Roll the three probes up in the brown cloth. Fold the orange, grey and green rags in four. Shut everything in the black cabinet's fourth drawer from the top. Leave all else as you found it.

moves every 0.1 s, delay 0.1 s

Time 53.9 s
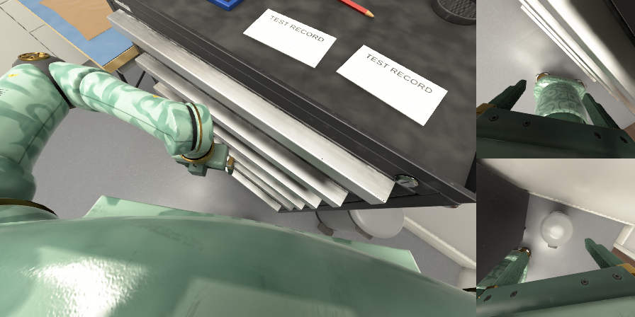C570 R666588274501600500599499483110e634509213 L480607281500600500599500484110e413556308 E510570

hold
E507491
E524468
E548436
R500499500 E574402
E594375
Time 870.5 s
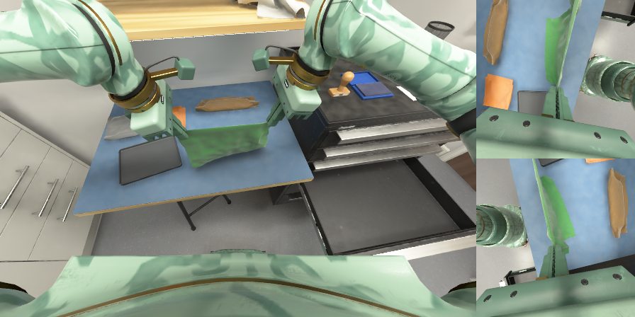C558 R522571321475596511482484597002e601540295 L467571311520596520518517403003e386522285 E500558

R504477497504501500500 L497478496503500500500
R504477498503500500500 L497477496503500500500
R503478499503500500500 L497478497503500501500
R503482499503500500500e502491499 L497481498
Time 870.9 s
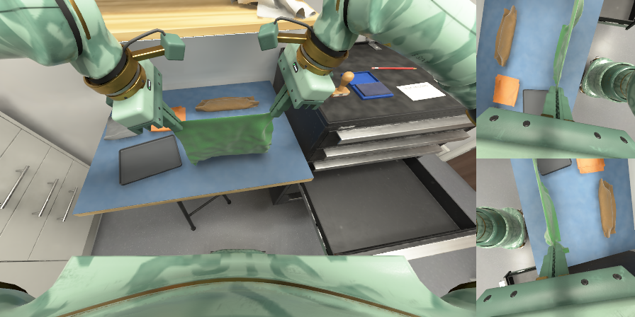C558 R522561319472595516483479596002e602534295 L467562310521595525518521404003e385516283 E500558

R504486499e500495500 L497486498501500501500
R504492500501501499500e500497500 L497493499501500501500
Re502496499
hold
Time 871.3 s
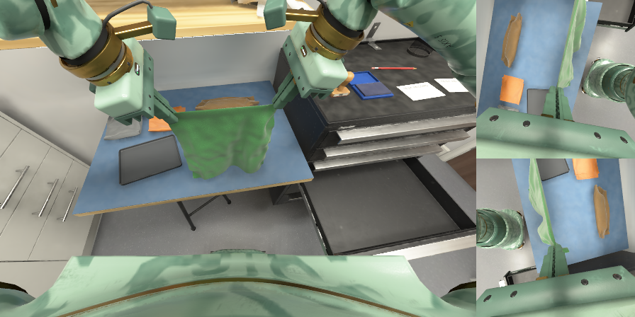C558 R522555319471594518483477596002e602532295 L467556309521594527517524404003e385513282 E500558

R503500502
hold
hold
hold
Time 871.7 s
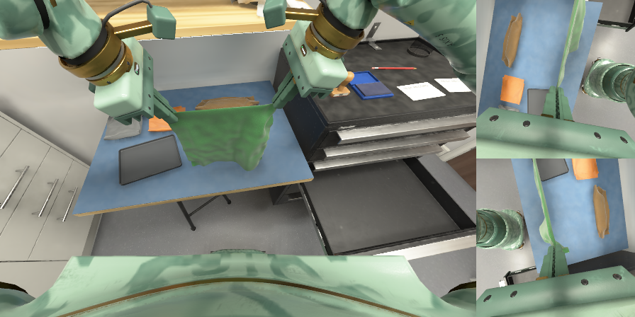C558 R522555319471594518483476596002e602531295 L467556309521594527517524404003e385513282 E500558

hold
hold
hold
hold
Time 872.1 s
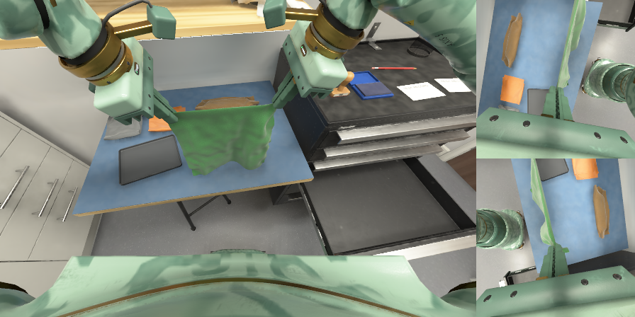C558 R522555319471594518483476596002e602531295 L467556309521594527517524404003e385513282 E500558

hold
hold
hold
hold
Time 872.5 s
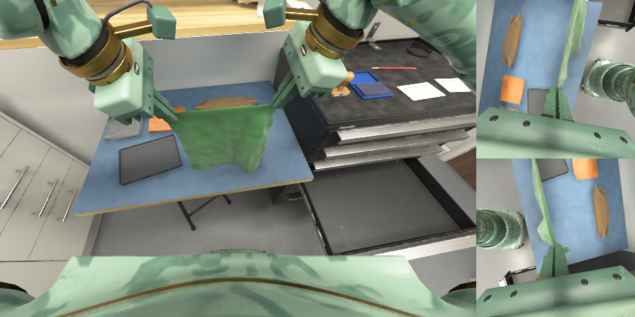C558 R522555319471594518483476596002e602531295 L467556309521594527517524404003e385513282 E500558

hold
hold
hold
hold
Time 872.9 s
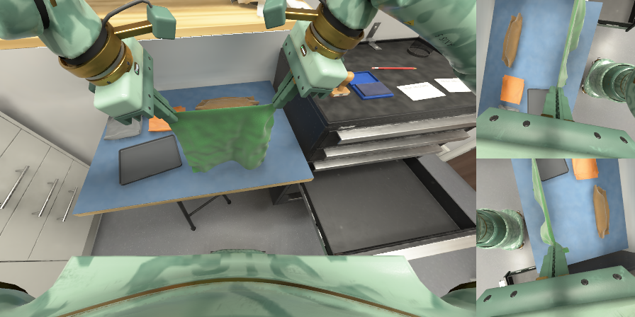C558 R522555319471594518483476596002e602531295 L467556309521594527517524404003e385513282 E500558

hold
hold
hold
hold
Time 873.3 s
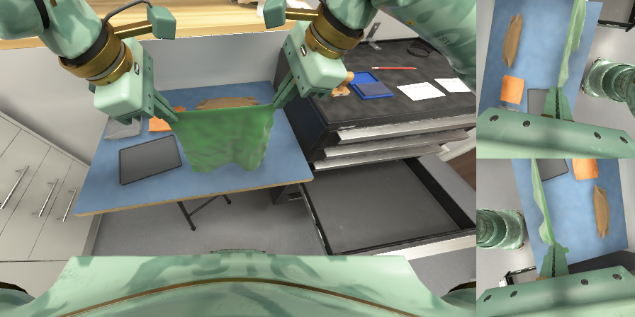C558 R522555319471594518483476596002e602531295 L467556309521594527517524404003e385513282 E500558

hold
hold
hold
hold
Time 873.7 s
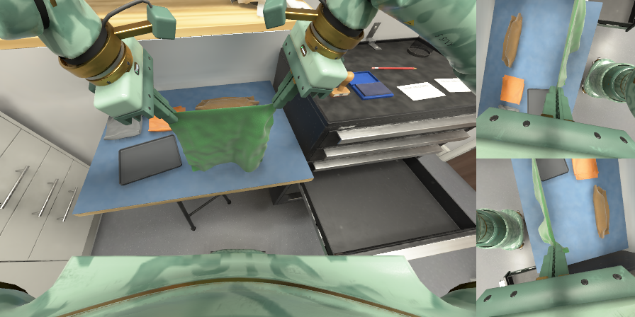C558 R522555319471594518483476596002e602531295 L467556309521594527517524404003e385513282 E500558

hold
hold
hold
hold
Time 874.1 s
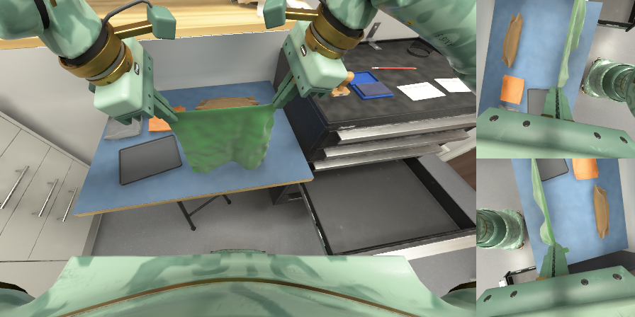C558 R522555319471594518483476596002e602531295 L467556309521594527517524404003e385513282 E500558

hold
hold
hold
hold
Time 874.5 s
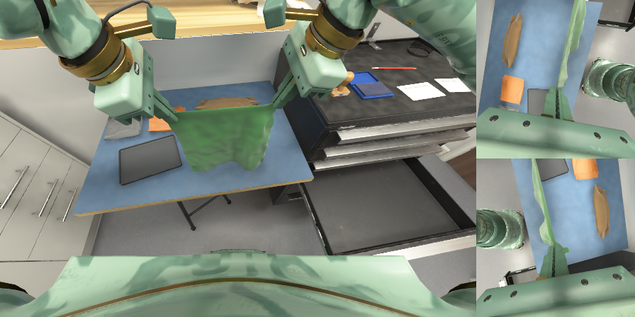C558 R522555319471594518483476596002e602531295 L467556309521594527517524404003e385513282 E500558

hold
hold
hold
hold
hold
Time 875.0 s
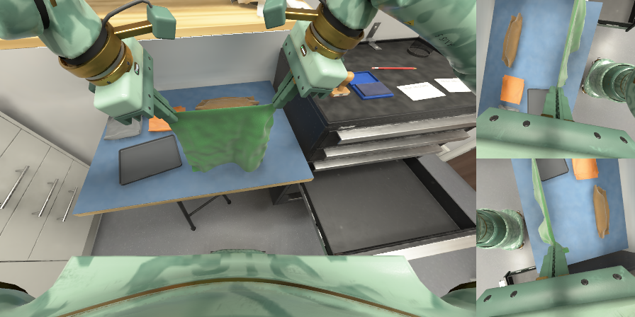C558 R522555319471594518483476596002e602531295 L467556309521594527517524404003e385513282 E500558

hold
hold
hold
hold
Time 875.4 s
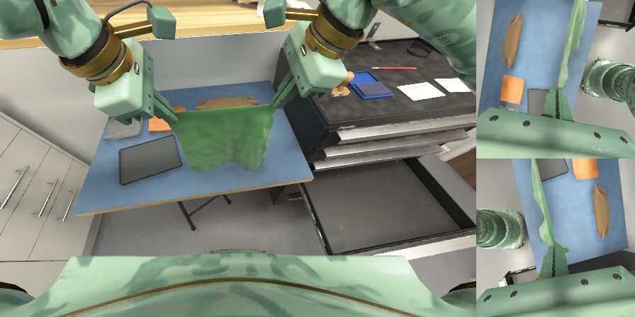C558 R522555319471594518483476596002e602531295 L467556309521594527517524404003e385513282 E500558

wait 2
L498499499
R503499501501501498500 L499498500
R502498502 L499497500500500502500
R502498502501501498500 L499496501
R502498501 L500496501499500502500
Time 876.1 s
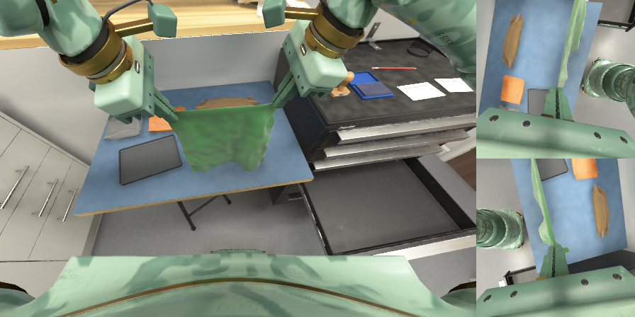C558 R522555319472594519483476596002e602531295 L467555309521594528517524404003e386512282 E500558

hold
R502499501501500499500
L498499499500500501500
R501500500
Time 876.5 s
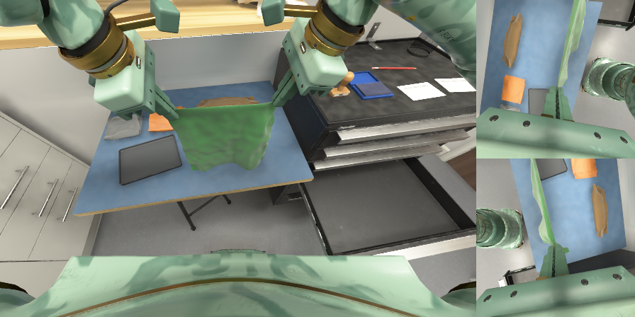C558 R522554319472594519483476595002e602530295 L468554309520594527517524404003e386511282 E500558

hold
L499500500
hold
hold
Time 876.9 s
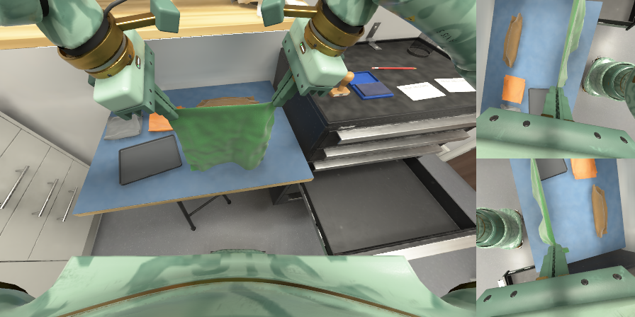C558 R521554319472594519483475595002e602530295 L468554309519594527516524404003e387511282 E500558

hold
hold
hold
hold
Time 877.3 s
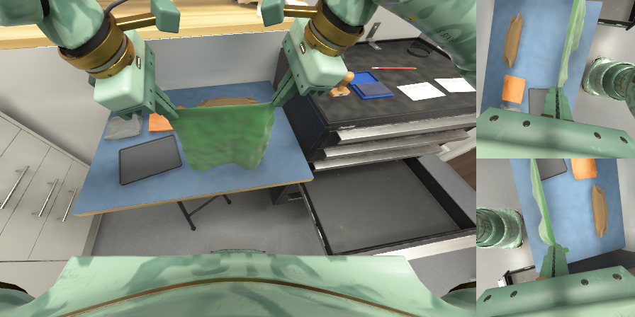C558 R521554319472594519483475595002e602530295 L468554309519594527516524404003e387511283 E500558

hold
R501499500 L499499500
R500497500500501499500 L500497500
R499496499 L502496500
R499495499 L503495500
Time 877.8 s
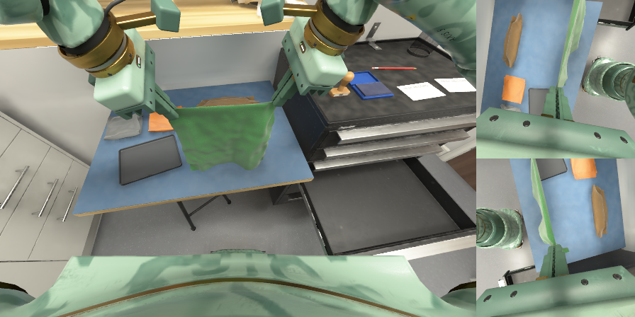C558 R521554319473594519483475596002e602529295 L468554310519594527516524404003e387511283 E500558

R499496499 L503496501
R498497499 L502497501
L501498500
L500499499501500500500
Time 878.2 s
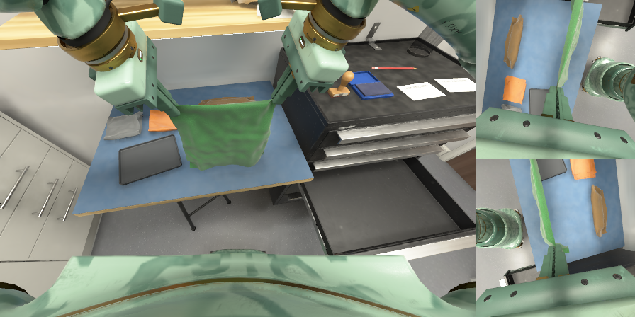C558 R521552319473594520484476596002e601528296 L469552310519594527516524404003e388509283 E500558

R500499499
hold
hold
B501498504
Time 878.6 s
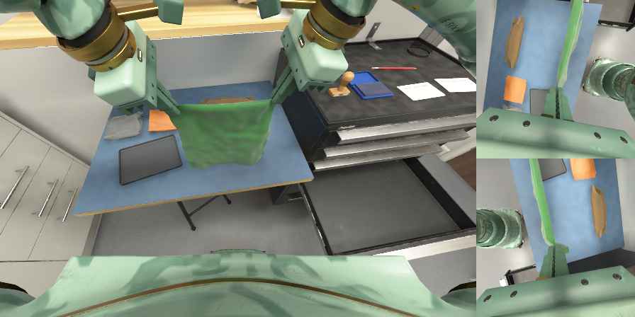C558 R521552319473594520484476596002e601527296 L469552310519594528516525405003e388509283 E500558

B503491517
B507482535
B510476547
B510475550
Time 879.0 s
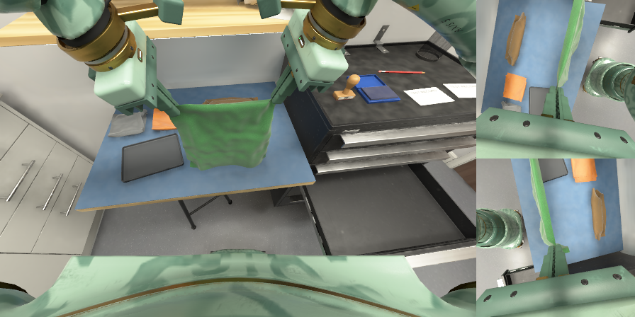C558 R521552319473594520484475596002e601528296 L469552310519594528517525405003e389509284 E500558

B508479543
B505487526
L499499499
hold
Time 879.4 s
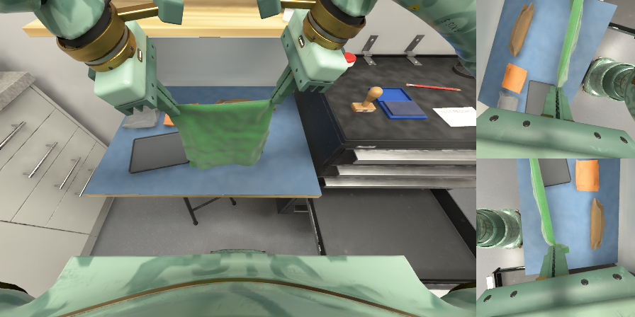C558 R520552319473594519484476596002e600527296 L469552310519594528516525404003e388509283 E500558

hold
hold
hold
hold
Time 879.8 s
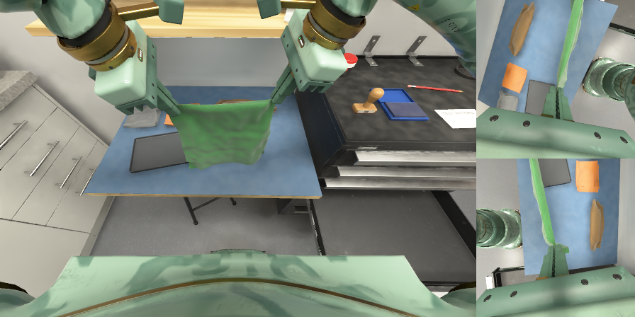C558 R521552319473594520484476596002e601527296 L469552310519594528516525404003e388509283 E500558

hold
hold
hold
hold
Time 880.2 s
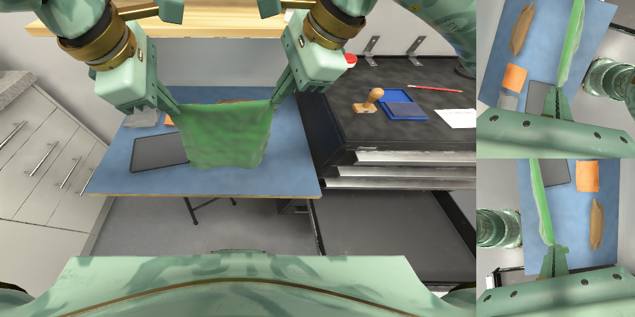C558 R521552319473594520484476596002e601527296 L469552310519594528516525404003e388509283 E500558

hold
hold
hold
hold
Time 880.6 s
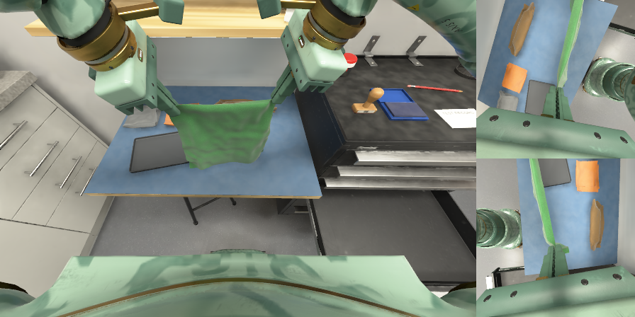C558 R521552319473594520484476596002e601527296 L469552310519594528516525404003e388509283 E500558

hold
hold
hold
hold
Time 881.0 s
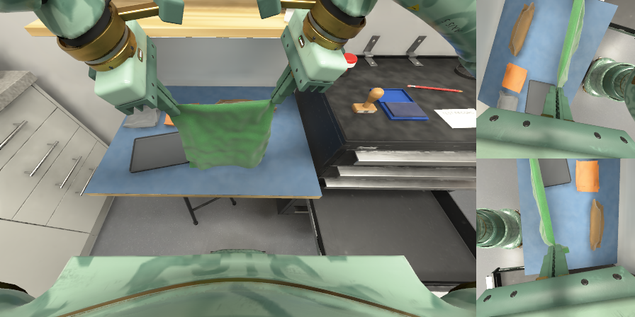C558 R521552319473594520484476596002e601527296 L469552310519594528516525404003e388509283 E500558

hold
hold
hold
hold
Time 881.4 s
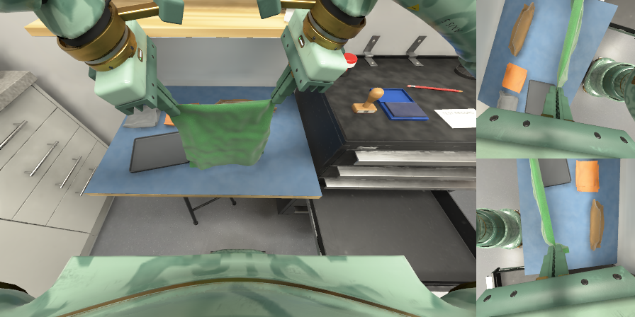C558 R521552319473594520484476596002e601527296 L469552310519594528516525404003e388509283 E500558

hold
hold
hold
hold
